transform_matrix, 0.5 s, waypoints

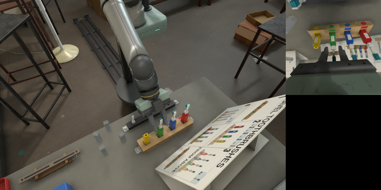R 754 -267 108, 50 0 -86, 0 100 0, 34. Camera 1018 -453 688, -56 27 -78, 50 87 -6
matrix: -0.865 -0.001 0.502 0.754 -0.002 1.000 -0.002 -0.267 -0.502 -0.003 -0.865 0.108; gripper: 0.034

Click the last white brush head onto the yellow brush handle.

matrix: -0.865 0.001 0.502 0.738 -0.001 1.000 -0.003 -0.267 -0.502 -0.003 -0.865 0.112
